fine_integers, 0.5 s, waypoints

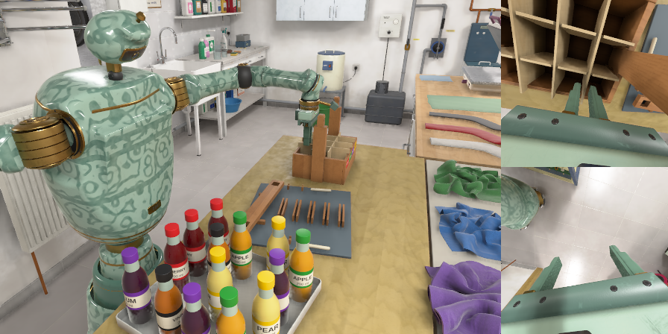R 74 -691 995, -1 -1 -100, 50 -86 0, 90. L 492 457 978, 0 0 -100, 3 -100 0, 16. Base. Camera 826 -724 1440, -39 82 -42, 91 42 -2
7384,-69055,99501,30279,8205,-159,9000,49229,45722,97754,31405,424,32,1624,0,0,0

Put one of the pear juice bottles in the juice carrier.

7326,-69050,99538,31196,3436,-171,9000,41961,49163,102486,31383,359,13,1624,1,-2,1
